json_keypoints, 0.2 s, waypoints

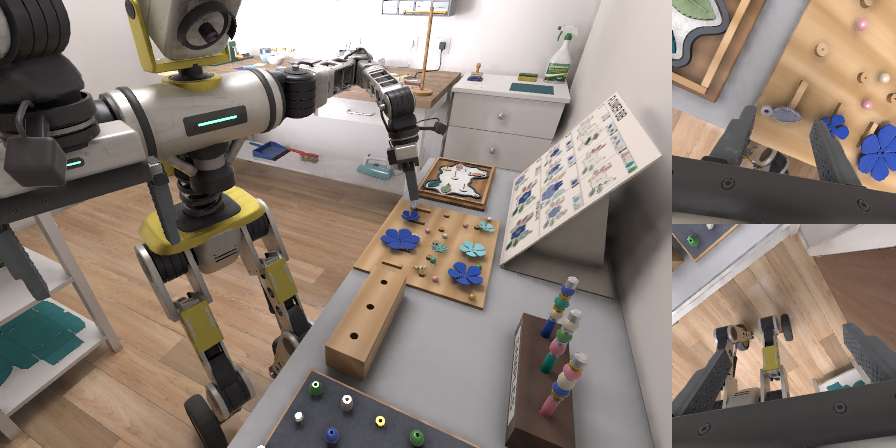R 352 -247 238, 0 0 -100, 0 -100 0, 110. L 287 384 52, 32 3 -95, 58 -80 17, 54. Base. Camera 705 -268 457, -61 57 -56, 68 73 0
{"right": {"points": [351.8, -246.9, 357.7, 352.1, -182.0, 237.7, 351.8, -312.0, 237.8]}, "left": {"points": [248.9, 380.3, 165.7, 308.4, 354.1, 58.3, 265.5, 412.9, 45.7]}, "base": [0.0, 0.0, 0.000]}

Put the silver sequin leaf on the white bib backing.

{"right": {"points": [351.8, -246.9, 357.7, 352.1, -181.9, 237.6, 351.9, -311.9, 237.7]}, "left": {"points": [252.6, 381.3, 152.3, 312.4, 354.4, 44.9, 268.3, 414.7, 32.0]}}
